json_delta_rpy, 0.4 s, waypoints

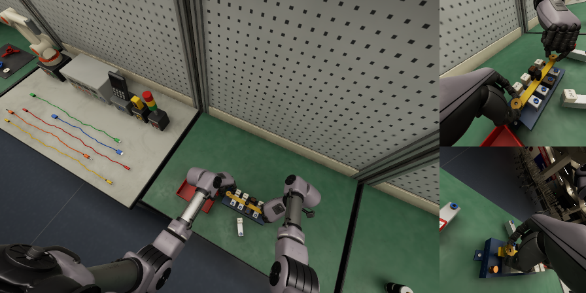R 413 -99 909, 6 25 -97, -90 43 5, 10, tips 15 29 124, 22 64 125, 5 44 66, -12 41 58, -27 38 53. L 415 92 908, -21 -25 -95, -87 49 7, 10, tips 13 -30 124, 22 -64 126, 5 -44 64, -12 -42 57, -27 -39 52. Base. Camera 215 29 1806, 39 21 -90, 47 -88 0

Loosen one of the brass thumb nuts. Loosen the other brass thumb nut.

{"right": {"position": {"x": 1.5, "y": 2.0, "z": 0.0}, "rotation": {"roll": -5.0, "pitch": 1.7, "yaw": -18.6}, "grip": 0.14, "thumb": {"thumb_x": 0.2, "thumb_y": -3.7, "thumb_z": 0.1}, "index": {"index_x": 0.1, "index_y": 1.7, "index_z": -0.2}, "middle": {"middle_x": 0.0, "middle_y": 0.0, "middle_z": 0.3}, "ring": {"ring_x": 0.1, "ring_y": -0.4, "ring_z": 0.2}, "little": {"little_x": 0.1, "little_y": 0.4, "little_z": 0.7}}, "left": {"position": {"x": 0.0, "y": 1.1, "z": 1.9}, "rotation": {"roll": 4.0, "pitch": -3.4, "yaw": -19.3}, "grip": 0.12, "thumb": {"thumb_x": -0.3, "thumb_y": 1.4, "thumb_z": 0.1}, "index": {"index_x": 0.1, "index_y": -1.6, "index_z": 0.2}, "middle": {"middle_x": 0.0, "middle_y": 0.0, "middle_z": 1.2}, "ring": {"ring_x": 0.2, "ring_y": 0.7, "ring_z": 0.4}, "little": {"little_x": 0.3, "little_y": 0.1, "little_z": 0.4}}, "base": {"forward": -0.1, "left": 0.2, "turn_left": 0.0}}
